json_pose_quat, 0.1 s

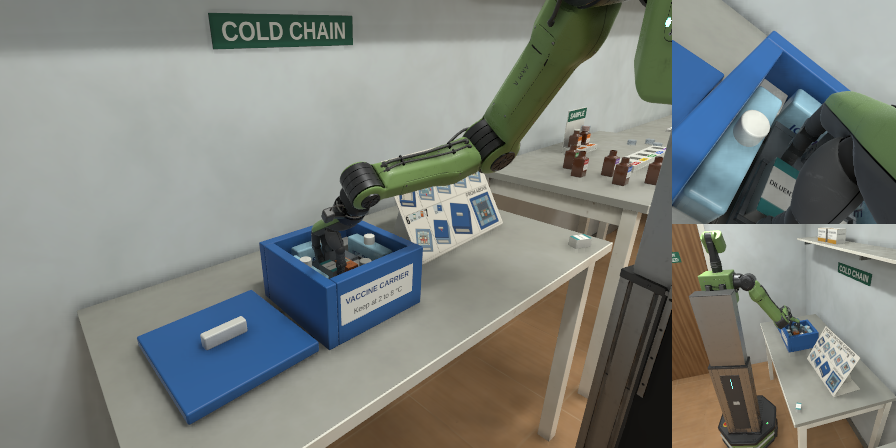R 386 -458 117, -3 4 -100, 27 -96 -4, 35, tips 15 12 125, 15 78 126, 7 45 62, -10 43 55. Base. Camera 662 294 548, -34 -86 -39, -93 38 -4
{"arm": {"position": [0.386, -0.458, 0.117], "rotation": [0.021, -0.991, -0.135, 0.010], "gripper": 0.035, "thumb": [0.015, 0.012, 0.125], "index": [0.015, 0.078, 0.126], "middle": [0.007, 0.045, 0.062], "ring": [-0.010, 0.043, 0.055]}, "base": [0.000, 0.000, 0.000]}

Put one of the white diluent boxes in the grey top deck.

{"arm": {"position": [0.386, -0.457, 0.123], "rotation": [0.018, -0.991, -0.135, 0.008], "gripper": 0.038, "thumb": [0.015, 0.010, 0.125], "index": [0.015, 0.082, 0.126], "middle": [0.007, 0.044, 0.064], "ring": [-0.010, 0.042, 0.057]}}
